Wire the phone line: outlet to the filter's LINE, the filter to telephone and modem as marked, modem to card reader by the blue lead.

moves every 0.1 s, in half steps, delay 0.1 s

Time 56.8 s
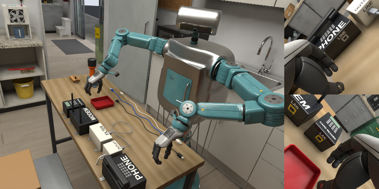C527 R440649528493599508419499441040t515519624i521574625m504574626e473578608 L535649402505599491581501559024t515473624i521434626m504434625e621581401

B484501500
B469502500
B455503500
B447504500
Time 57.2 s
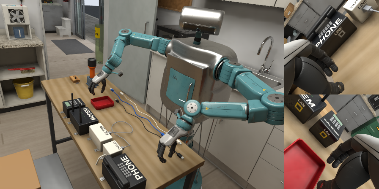C527 R450649534493599509419499441040t515519624i521574625m504574626e483578614 L545649408506599492581500559024t515473624i521434626m504434625e631581407

B446504500
B452503500
B463502500
B478501500
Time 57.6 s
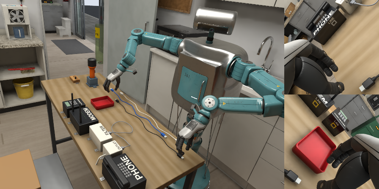C527 R467648545493599508419499441040t515519624i521574625m504574626e498578623 L562649419505599491581501559024t515473624i521434626m504434625e646581416

hold
hold
hold
hold
